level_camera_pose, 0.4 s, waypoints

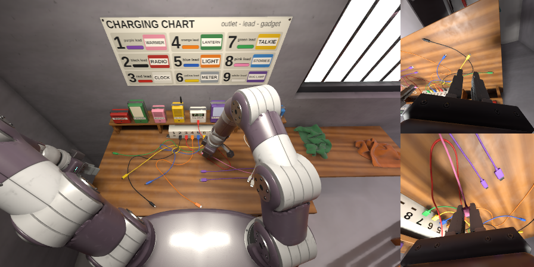R 31 709 428, -23 96 12, -45 0 -89, 16. L -418 592 284, 20 95 24, -87 6 48, 23. Base. Head 0 52. Camera 1620, 0 79 61, 100 0 0
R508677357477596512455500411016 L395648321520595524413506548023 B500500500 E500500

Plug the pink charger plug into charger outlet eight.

R512664366482596520426500433000
